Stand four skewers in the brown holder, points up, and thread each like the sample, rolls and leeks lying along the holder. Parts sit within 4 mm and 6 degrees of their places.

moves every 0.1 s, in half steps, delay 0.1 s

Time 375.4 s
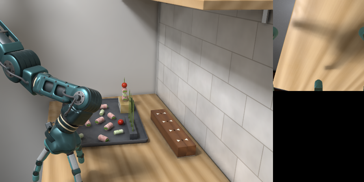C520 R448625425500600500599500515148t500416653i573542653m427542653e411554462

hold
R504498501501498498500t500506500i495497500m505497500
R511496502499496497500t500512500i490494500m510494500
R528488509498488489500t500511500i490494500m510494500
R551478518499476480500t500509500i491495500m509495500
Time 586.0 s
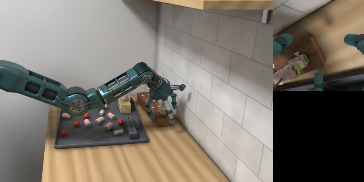C520 R531623527525596513433527430102t500440653i551529652m449529653e445594490

R498520499
R499532497
R502536497502498501500
R501532498
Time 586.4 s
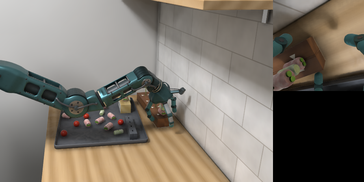C520 R531628527525596513434527430102t500440653i551529652m449529653e444596490

R500524500t500504500i497499500m502499500
R499516502t500510500i493496500m507496500
R500510500t500513500i489494500m510494500
Rt500509500i490494500m510494500
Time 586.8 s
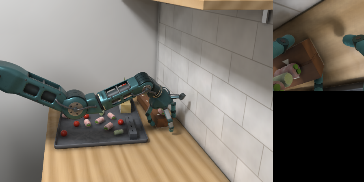C520 R531633526524596514434527430091t500447653i547527652m453527653e443597489

Rt500499500i490494500m510494500
Ri490494500m499500500
Ri490494500
R500500500i490494500
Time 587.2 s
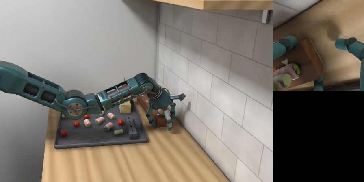C520 R531633526524596514434527430078t500448653i535520653m457525653e443597489

Rt500509499i493496498m512493498
Rt500519497i484491493m525486494
Rt500526495i478487489m532481490
Ri482490491
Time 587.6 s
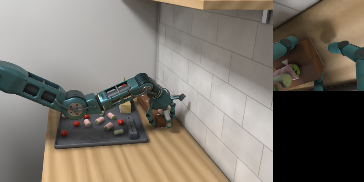C520 R531633527524596514434527430064t500450652i521512649m459524652e443598489

Rt500526494i489494495m532481489
Ri497498500
Ri500500501
R499500494
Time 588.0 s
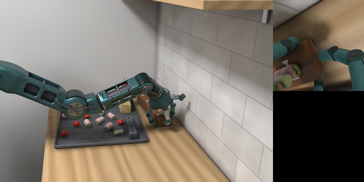C520 R531633527524596514434526430053t500451652i507504643m459524652e443597489

R501500488
R499498473501502498500
R501498455
R501498441499504497500
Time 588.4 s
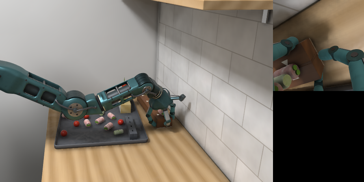C520 R530633525523596514433526430053t500451652i508504643m459524652e443598488

R504498437499504497500
R505498438499504497500
R504498440
R502498443499502497500
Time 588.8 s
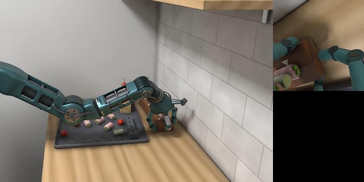C520 R531633514524596513432526432053t500452652i508504643m459524652e442600483

R503498442
R504498440499502497500
R507498440499502497500
R507498440499502497500
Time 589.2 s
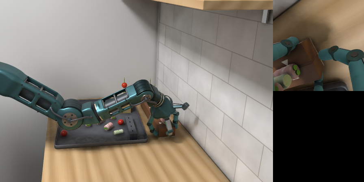C520 R531633504524596513430527433053t500452652i508504643m459524652e442602478

R507498440
R509498441499502497500
R509498441
R510498439
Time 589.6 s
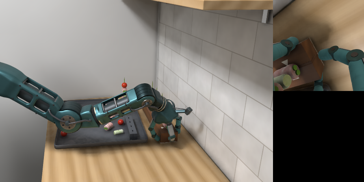C520 R532633493524596513429526434053t500452652i508504643m459524652e442602473

R510498439
R511498440
R511498440
R511498440498502496500
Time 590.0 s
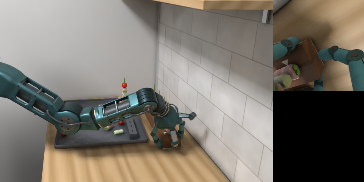C520 R534633483524596513429527434053t500452652i508504643m459524652e444601467

R511498440
R512498443
R511498447
R510498461
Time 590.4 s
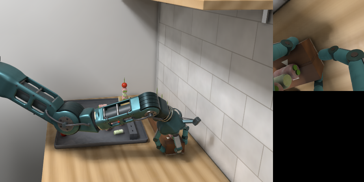C520 R536633473524596512429526435053t500452652i508504643m459524652e445598462

R506498473499500497500
R504498483
hold
hold
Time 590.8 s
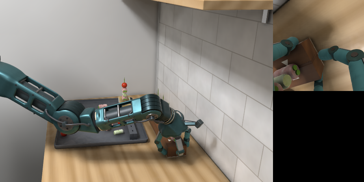C520 R536633470524596512429526435053t500452652i508504643m459524652e446596460

R502498494t500519496m525486493
R501498498t500506499m509495499
R500500500t500499500m499500500
R499500502t500499500i501501500
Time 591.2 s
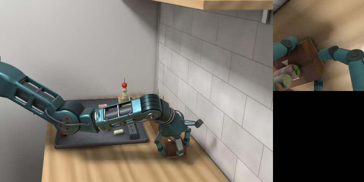C520 R536633470525596512429526435054t500451652i508504643m458525652e446596460

Rt500499500i502501500m499500500
Rt500498500i503502501m499501500
Rt500495500i509505503m496502500
R501500503t500488500i523513507m490506500
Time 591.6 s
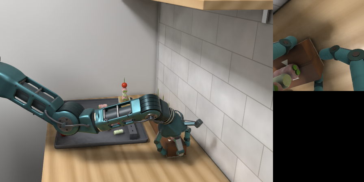C520 R536633470525596512429527435060t500448652i510506644m456526652e445597460

Rt500487500i532518508m488507500
R500498500t500493500i531518506m493504500
Rt500501500i521512502m499500500
Rt500504500i512507500m503498500
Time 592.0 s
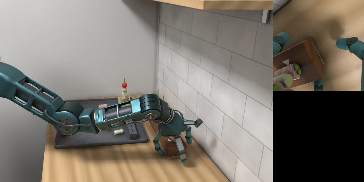C520 R536633470526596512429527435100t500436652i542524652m445532652e445597460

R501488498t500505500m504498500
R501472496
R501448491
R502434487
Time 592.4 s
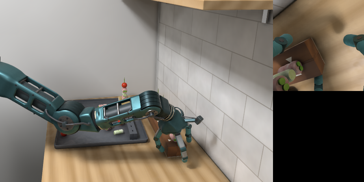C520 R536629469526596512429527435100t500441652i550529652m449530652e446596460

R503442488
R501462491
R501480496
hold
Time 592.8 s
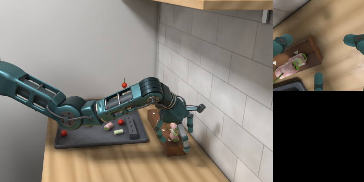C520 R537618467526596512429527435100t500441652i550529652m449529652e448591458

hold
hold
R500488500
R500474500
R500448500
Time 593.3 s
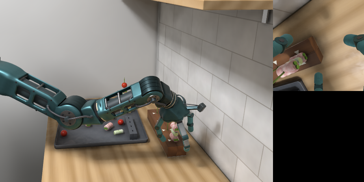C520 R537617467526596512429527435100t500441652i550529652m449529652e449591458

R500432500
R500440500
R500462500
R500482500
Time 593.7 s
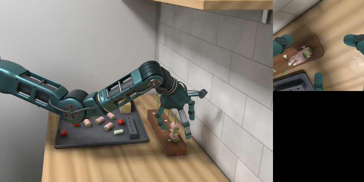C520 R537606467526596512429527435100t500441652i550529652m449529652e451585458

hold
hold
R500498500
R500490500e500492500
